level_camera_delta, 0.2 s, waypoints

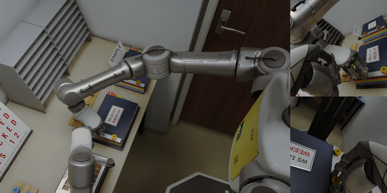R -122 1063 558, 0 100 0, 80 0 -60, 13, tips 16 36 134, 26 66 135, 7 64 134, -11 43 69. L -136 968 458, -5 96 26, 20 27 -94, 0, tips 25 -68 94, 24 -58 110, 6 -43 69, -11 -41 63. Base. Camera 1128, 6 82 57, 100 -8 0

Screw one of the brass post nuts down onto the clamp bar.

R500499500500526500487t502523491i498488495m500492496r500500497 L500500500500499500500t499501506i499508465m500500501r500500500 B501500500
